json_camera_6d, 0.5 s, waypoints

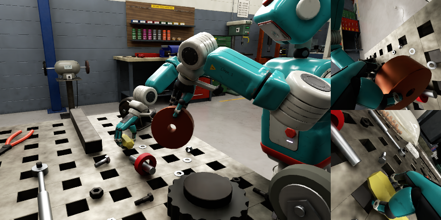R -117 106 696, 6 98 17, -84 14 -52, 20, tips 11 15 82, 14 46 83, 3 44 83, -8 44 80, -18 44 72. L 29 9 541, -43 89 17, -22 8 -97, 38, tips 10 -9 82, 14 -57 84, 3 -57 83, -8 -57 80, -18 -58 72. Camera 315, 1 -96 -27
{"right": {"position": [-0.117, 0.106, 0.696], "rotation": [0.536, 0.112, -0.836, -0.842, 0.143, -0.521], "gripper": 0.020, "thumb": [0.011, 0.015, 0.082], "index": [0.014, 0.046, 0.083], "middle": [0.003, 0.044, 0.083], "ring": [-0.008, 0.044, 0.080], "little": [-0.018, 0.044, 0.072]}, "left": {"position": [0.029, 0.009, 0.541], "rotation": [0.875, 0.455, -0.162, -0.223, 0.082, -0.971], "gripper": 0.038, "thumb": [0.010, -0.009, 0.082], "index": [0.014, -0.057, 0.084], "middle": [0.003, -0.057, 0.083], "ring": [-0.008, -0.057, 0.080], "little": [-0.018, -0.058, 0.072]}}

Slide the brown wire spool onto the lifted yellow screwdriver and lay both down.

{"right": {"position": [-0.105, 0.064, 0.694], "rotation": [0.688, 0.148, -0.711, -0.725, 0.200, -0.660], "gripper": 0.005, "thumb": [0.009, 0.031, 0.077], "index": [0.013, 0.037, 0.081], "middle": [0.003, 0.040, 0.081], "ring": [-0.008, 0.041, 0.080], "little": [-0.018, 0.042, 0.072]}, "left": {"position": [0.029, 0.006, 0.541], "rotation": [0.874, 0.458, -0.162, -0.222, 0.081, -0.972], "gripper": 0.023, "thumb": [0.011, -0.042, 0.070], "index": [0.014, -0.045, 0.083], "middle": [0.003, -0.040, 0.077], "ring": [-0.008, -0.049, 0.080], "little": [-0.018, -0.058, 0.073]}}
